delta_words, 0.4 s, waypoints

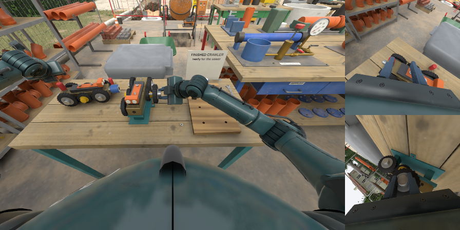R -52 355 430, -65 57 51, 2 68 -73, 26. L -544 291 495, -41 58 71, 87 1 49, 44. Base. Head 0 50. Camera 1296, 0 77 64, 100 0 0

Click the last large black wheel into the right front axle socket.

R left 8 down 35 near 40 tipaway 0 close 26 L right 0 B500500500
